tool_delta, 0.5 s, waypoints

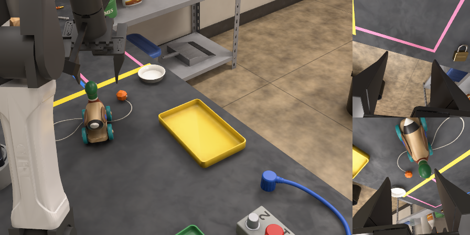R -180 436 664, -4 98 21, -100 -3 -2, 75. L -248 432 1042, 4 100 1, -67 2 74, 75. Camera 578, -3 64 77, 100 4 0

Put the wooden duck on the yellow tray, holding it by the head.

R472536510499498487500 L500500500500500500500
